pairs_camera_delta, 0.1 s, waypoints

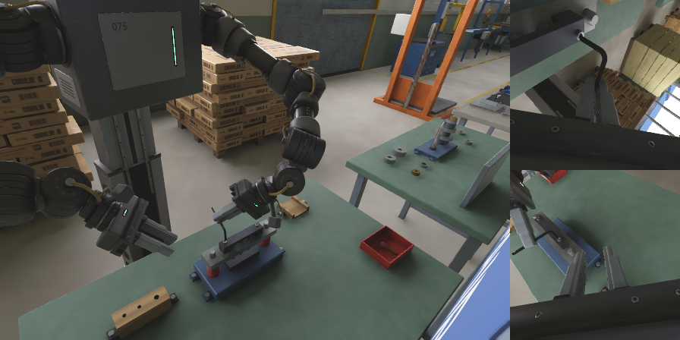R -176 151 572, 76 52 39, 4 56 -83, 24. L -93 122 722, -84 50 23, -50 -53 -68, 4. Base. Camera 670, 6 -83 -55

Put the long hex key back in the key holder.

R: position x=+0 y=+0 z=+0 rotation rx=+0.0 ry=-0.1 rz=+0.1 | L: position x=+0 y=-3 z=-2 grip=-4 | base forward=+0 left=+0 turn_left=+0.0
